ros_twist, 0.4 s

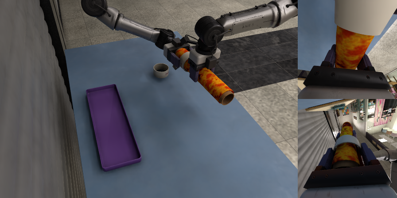R 265 187 161, 68 73 0, -73 68 0, 70. L 339 262 161, 0 0 -100, -73 68 0, 54. Camera 1074 342 706, -68 -26 -68, -36 93 0

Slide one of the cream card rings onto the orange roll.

right_twist: {linear: {x: 0.000, y: 0.000, z: 0.000}, angular: {x: 0.00, y: 0.00, z: 0.00}}
right_gripper: {position: 0.088}
left_twist: {linear: {x: 0.000, y: 0.000, z: 0.000}, angular: {x: 0.00, y: 0.00, z: 0.00}}
left_gripper: {position: 0.051}
